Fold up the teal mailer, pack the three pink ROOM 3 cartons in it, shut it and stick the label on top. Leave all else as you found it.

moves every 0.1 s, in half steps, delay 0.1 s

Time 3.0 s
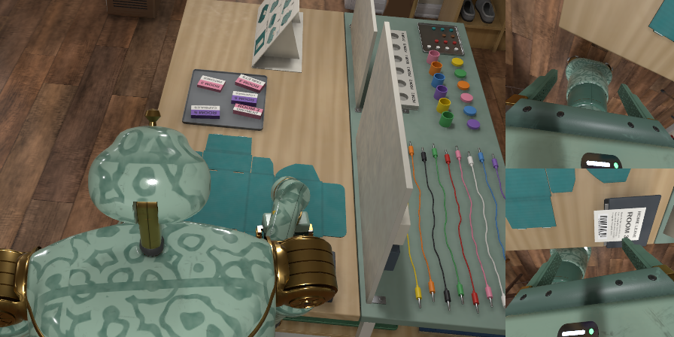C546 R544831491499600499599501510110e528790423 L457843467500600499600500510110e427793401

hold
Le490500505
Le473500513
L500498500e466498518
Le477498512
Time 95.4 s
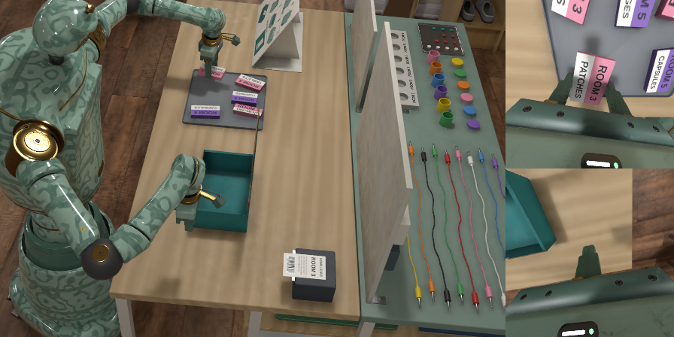C546 R484835511500600500491500400000e440795456 L491852706500600500471500404057e420786708

L503438423500498500500
L507466392500494500500
L508488377
L510496376499496502500
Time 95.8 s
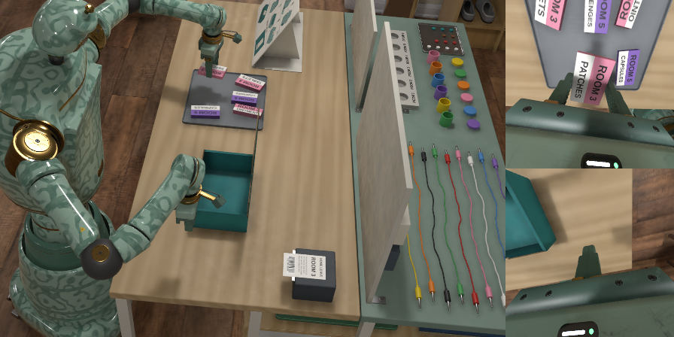C546 R484835511500600500491500400000e440795456 L493841685500600500473501404057e424787707

L508498375499494502500
L508498375498494499500
L508498377498494499500e562540456
L508498377e567538447
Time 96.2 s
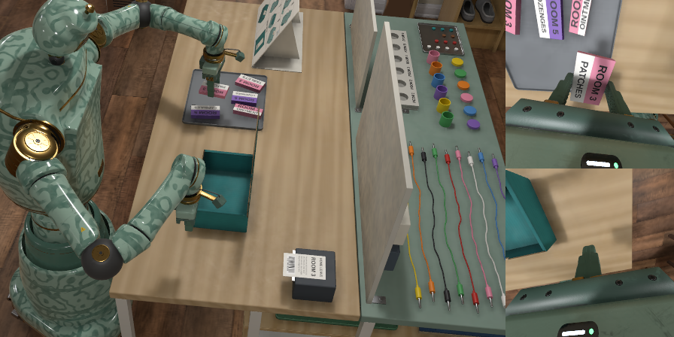C546 R484835511500600500491500400000e440795456 L495841658500600500477500403057e437796700

L508500375499494502500
L507500376500494500500
L507498376498494499500
L507498376e567514423
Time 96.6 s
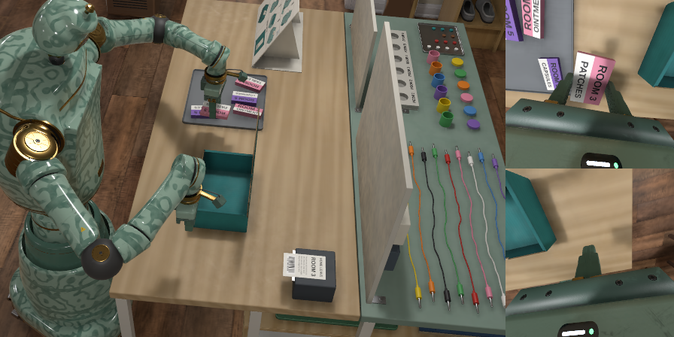C546 R484835511500600500491500400000e440795456 L497841632500600500481501402057e452800686

L508498377497494500500e562512416
L508498377e560508409
L507498376498494499500e556504405
L506498378498494499500e548500402
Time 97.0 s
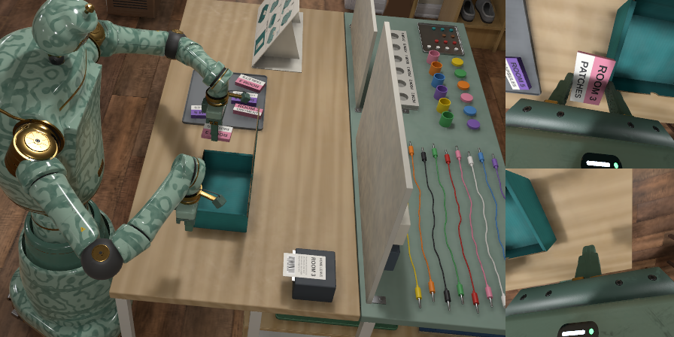C546 R484835511500600500491500400000e440795456 L500841605500600500485500401057e466802667

L507498379498494499500e540498397
L507498376e532498390
L509500370497496500500e526496379
L512502365499494502500e515496370
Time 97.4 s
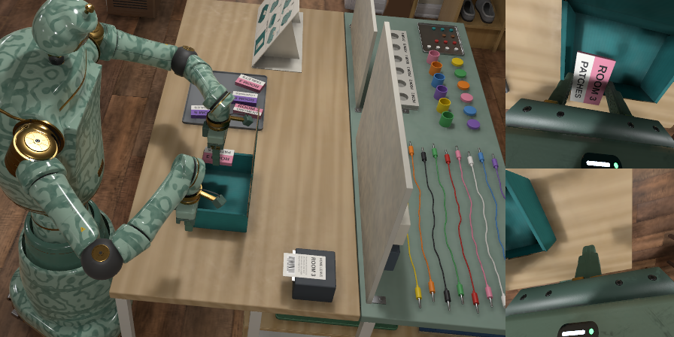C546 R484835511500600500491500400000e440795456 L501841582500600500487500401057e472801650

L523508382498494499500
L530514407498496499500
L522512450
L507504485
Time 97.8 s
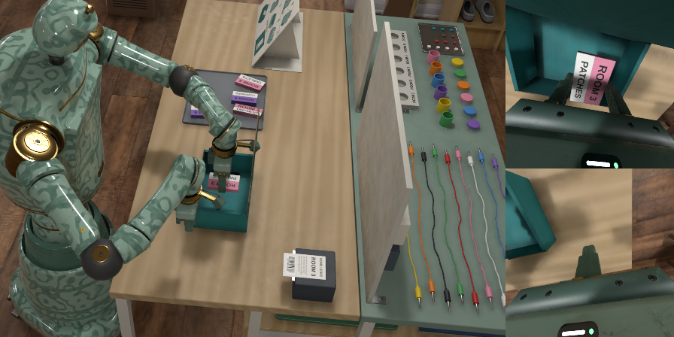C546 R484835511500600500491500400000e440795456 L507843559500600501491501400057e473799621

hold
hold
L500500500
L500500500
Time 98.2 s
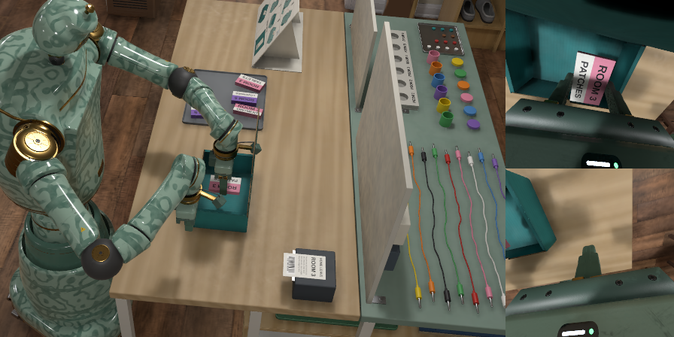C546 R484835511500600500491500400000e440795456 L507843559500600500491500400057e473800621

L502514501
L503538503
L503558500
L502572501
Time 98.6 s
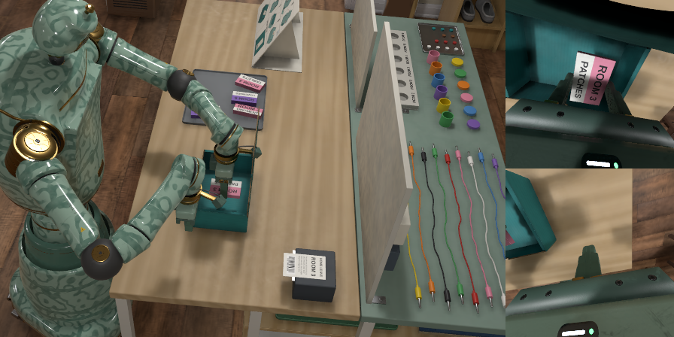C546 R484835511500600500491500400000e440795456 L507849559500600500491500400057e472802621

L500574500
L499566502
L499554502
L500540500
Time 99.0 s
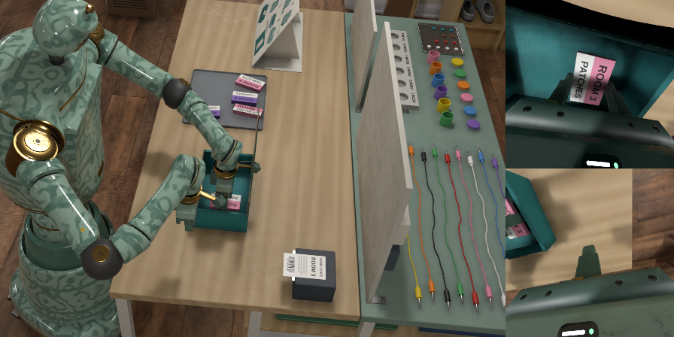C546 R484835511500600500491500400000e440795456 L508865559500600500491500400057e468810619

L498524499
hold
hold
hold
hold
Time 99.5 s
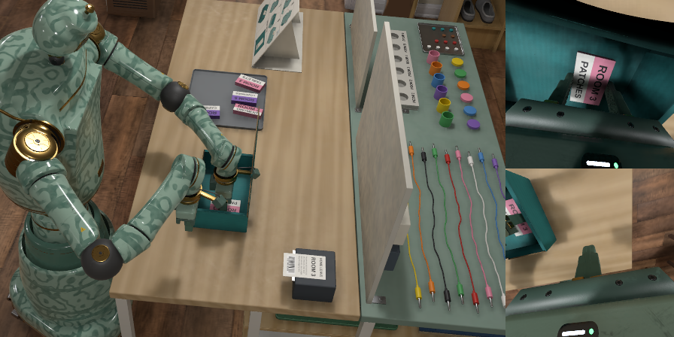C546 R484835511500600500491500400000e440795456 L508868559500600500491500400057e467811619

hold
L500498503
hold
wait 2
L497500500500500500509
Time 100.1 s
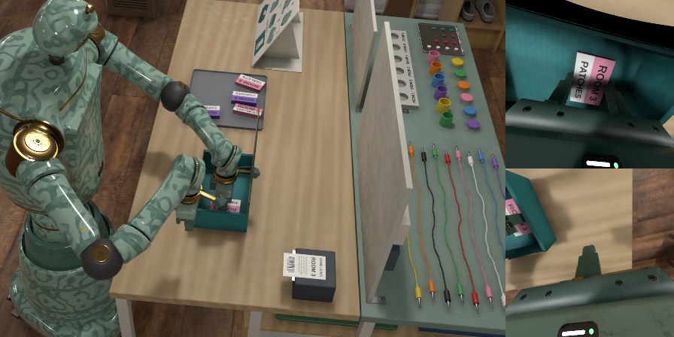C546 R484835511500600500491500400000e440795456 L508868559500600500491500400057e467811619

hold
hold
L500498500
L500478500
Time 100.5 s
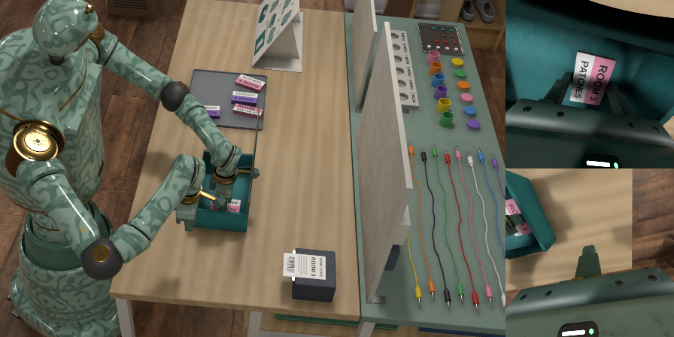C546 R484835511500600500491500400000e440795456 L508868559500600500491500400066e467811619

L500442500
L499414502
L499408502
L498414517498502499519
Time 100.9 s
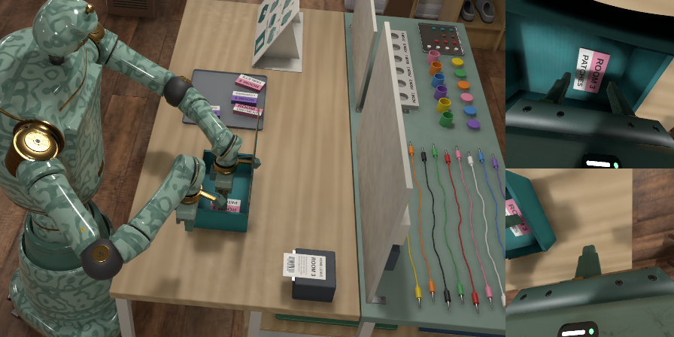C546 R484835511500600500491500400000e440795456 L508855559500600500491500400066e470808621

L497426543498504496500
L498444578498506496500
L502466613500508494500e500500609
L505486631500508494500e486512620
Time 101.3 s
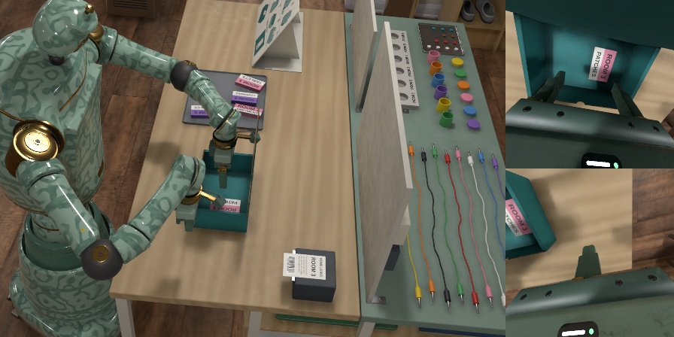C546 R484835511500600500491500400000e440795456 L508841574505600498487499401085e473802638

L505494631500508494500e475512617
L506498627500508494500e469510611
L504498626498508496500e462508605
L507500626498508496500e454508598
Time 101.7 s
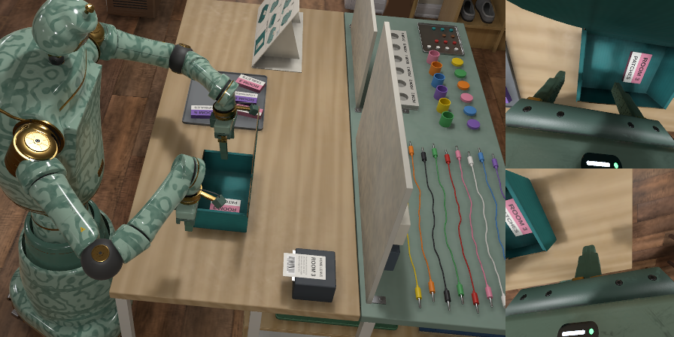C546 R484835511500600500491500400000e440795456 L508840601509600496481498402085e467804662

L510502625500508494500e448508587
L511508624500508494500e445508579
L513510625500508494500e441506574
L514512624500508494500e441504565
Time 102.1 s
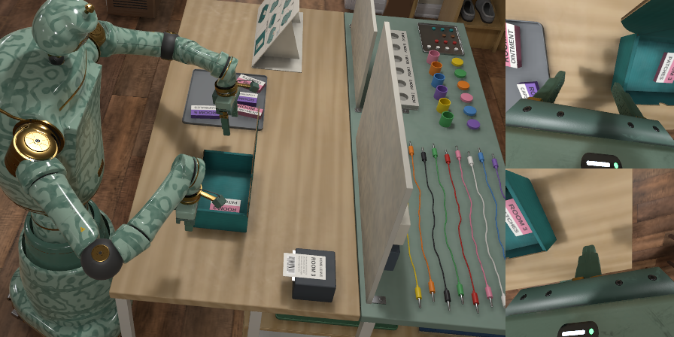C546 R484835511500600500491500400000e440795456 L511841628513599494475497403085e454806680

L514512621501506493500e443502556
L517514624501506493500
L517514621500508494500
L516512622500508494500
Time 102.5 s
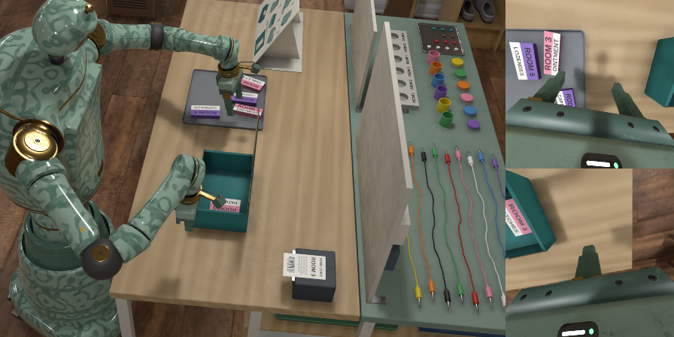C546 R484835511500600500491500400000e440795456 L514844650517598493470498405085e445806689

L516512622498508493500
L515512619498508493500
L516512622501508493500e474496517
L515512619501508493500e484498510
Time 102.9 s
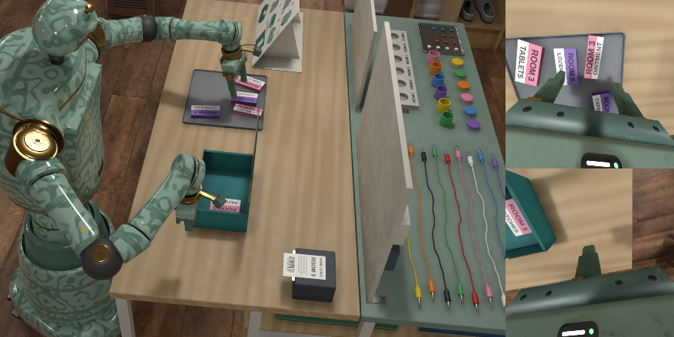C546 R484835511500600500491500400000e440795456 L517847680521597490464498407085e435804697

L517512621498508493500e493498505
L515512619498508493500
L517512621501508493500
L514508594501506493500
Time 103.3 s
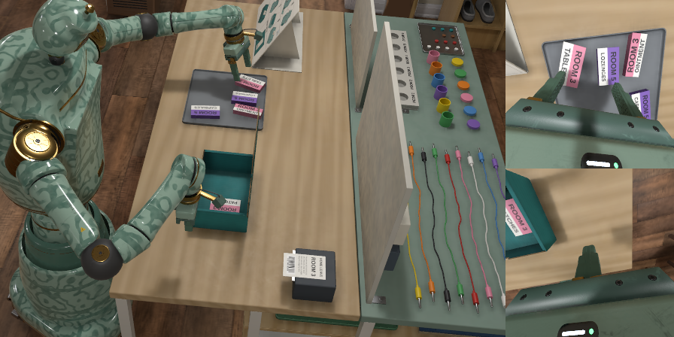C546 R484835511500600500491500400000e440795456 L521849706525596487458499409085e437803697

L506504542
hold
hold
L501500498
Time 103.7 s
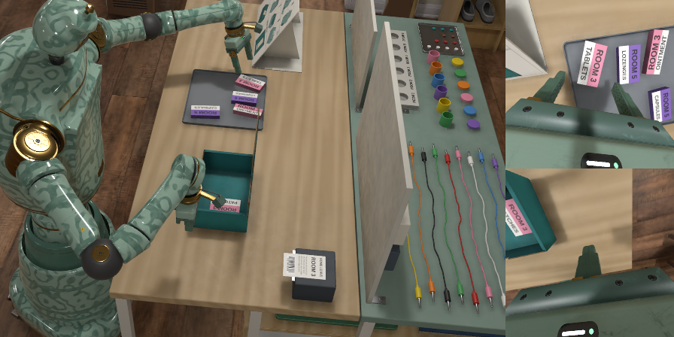C546 R484835511500600500491500400000e440795456 L521850712527595487457500410085e438802696

hold
hold
L512528492500500500497
L523556486
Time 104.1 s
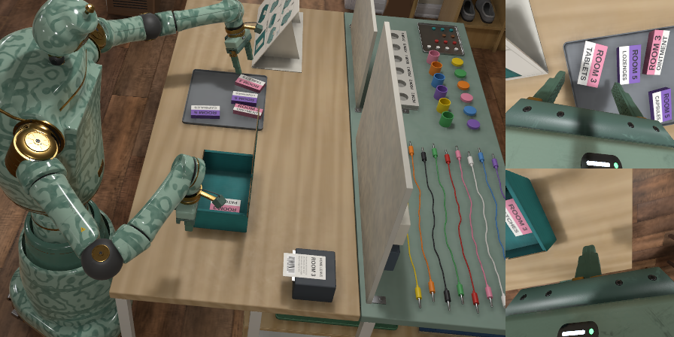C546 R484835511500600500491500400000e440795456 L522850712527595487457500410085e438802696

L525564487502500501500
L519554490502500501497
L514544491
L511536494500500500497
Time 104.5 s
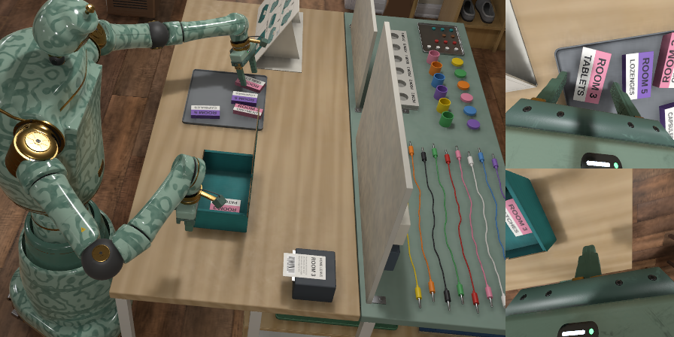C546 R484835511500600500491500400000e440795456 L526863709526596487457499410079e445806690

L505522497
L501506498500500500497
hold
L499498502501500498497
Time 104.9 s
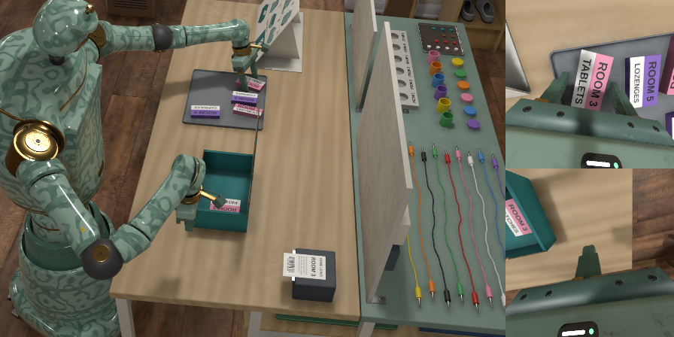C546 R484835511500600500491500400000e440795456 L528867709526596487457499410073e448806687

hold
L500500500500500500497
hold
L498498499500500500497
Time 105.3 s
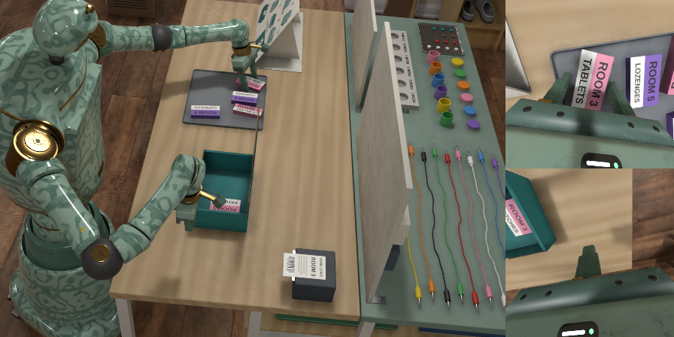C546 R484835511500600500491500400000e440795456 L528867709526596487457500410067e448806687

hold
L499498502500500500497
hold
L498500499500500500497
